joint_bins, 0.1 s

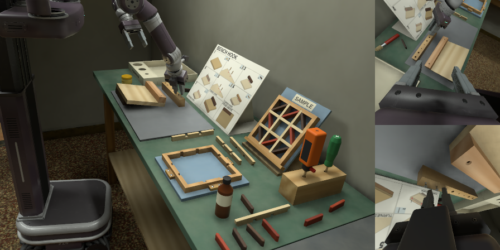R joints -11 74 39 35 -117 -24 -105, 567 -12 72, 25 42 -87, -85 52 0, 23. L joints 24 4 83 82 -93 -41 -162, 382 171 238, 37 -55 -75, -83 -56 0, 75. Torso joints 908. Base. Camera 323 -1449 637, 18 87 -45, 98 -17 6

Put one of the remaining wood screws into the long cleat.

128 130 127 127 128 128 128 62 128 128 128 128 128 128 128 203 128 128 128 128
